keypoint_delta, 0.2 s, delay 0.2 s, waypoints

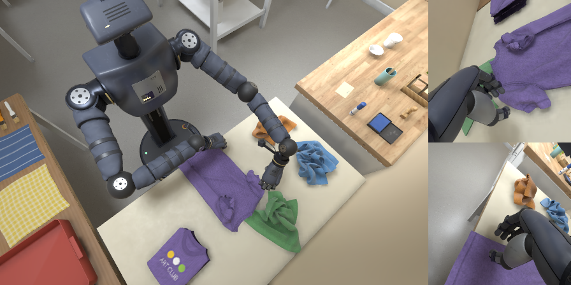R 18 963 388, 0 100 0, 82 0 57, 28, tips 15 25 124, 21 68 125, 4 68 125, -13 69 122, -28 70 109. L 253 961 213, 0 100 0, 45 0 90, 26, tips 15 -26 125, 21 -67 125, 4 -68 125, -12 -68 122, -28 -70 109. Base. Camera 1839, 2 92 38, 100 -2 0

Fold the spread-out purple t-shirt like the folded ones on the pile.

R512510510497500497503500503t501500500i500500501m500500500r500501499l500500500 L498508498502500504498500496t500500500i500500500m499500500r500501500l500500500
